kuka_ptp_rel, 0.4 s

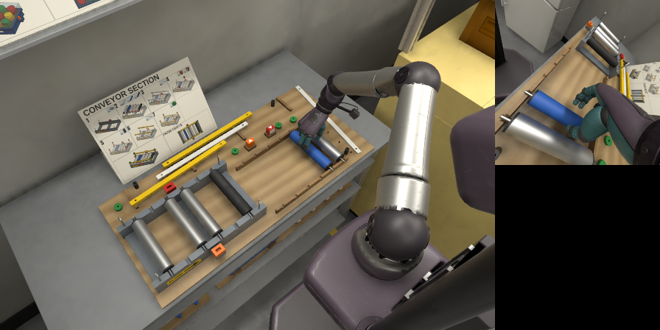R joints 53 74 29 67 -4 63 -127, 503 -243 83, 0 -8 -100, -1 100 -8, 43, tips 15 18 124, 24 76 126, 7 76 125, -10 40 66, -21 39 60. Torso joints 878. Base. Camera 8 420 1130, 44 -33 -83, -61 -79 -1

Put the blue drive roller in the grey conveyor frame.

PTP_REL {A1 -0.74, A2 3.24, A3 -0.78, A4 -1.70, A5 -0.67, A6 -1.71, A7 -0.58}
GRIP(43.2)
